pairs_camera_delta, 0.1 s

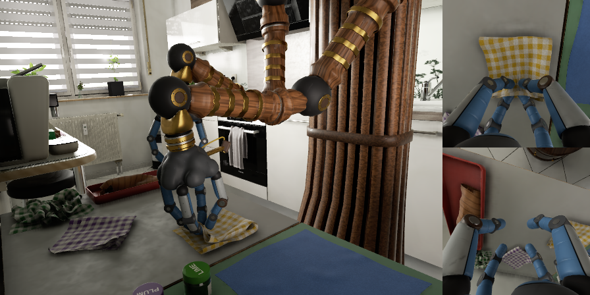R -130 27 889, -6 99 13, 12 14 -98, 69, tips 0 -45 179, 45 0 179, 0 44 179, -45 0 179. L -48 167 670, 18 94 30, 97 -13 -18, 19, tips 0 20 179, 18 0 178, 0 -19 179, -18 0 178. Base. Camera 1100, -5 -97 -22

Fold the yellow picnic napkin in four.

R: position x=+0 y=+0 z=+0 thumb thumb_x=+0 thumb_y=+1 thumb_z=+0 index index_x=+0 index_y=+0 index_z=+0 middle middle_x=+0 middle_y=+0 middle_z=+0 ring ring_x=+0 ring_y=+0 ring_z=+0 | L: position x=-1 y=-1 z=-2 grip=+10 thumb thumb_x=+0 thumb_y=+4 thumb_z=+0 index index_x=+5 index_y=+0 index_z=+0 middle middle_x=+0 middle_y=-6 middle_z=+0 ring ring_x=-6 ring_y=+0 ring_z=+1 | base forward=+0 left=+0 turn_left=+0.0
